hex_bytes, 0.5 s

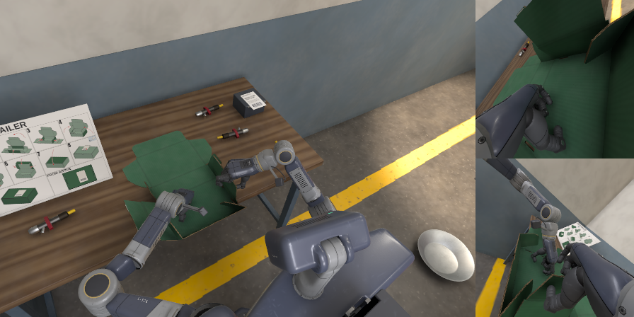R 51 950 687, -39 92 -8, -90 -40 -19, 32, tips 15 14 108, 16 78 107, 6 43 74, -10 41 66, -22 39 60. L -90 1086 668, 0 100 1, -22 0 -98, 30, tips 15 -16 107, 16 -78 108, 6 -43 74, -10 -40 67, -22 -39 60. Base. Camera 1085, 7 75 65, 100 -9 0

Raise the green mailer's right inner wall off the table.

73D88D6029287C4790B5780580F802800800800800800800800800800800800800800800800800800800AD180080080080B80F7F7800800800800800800800800800800800800
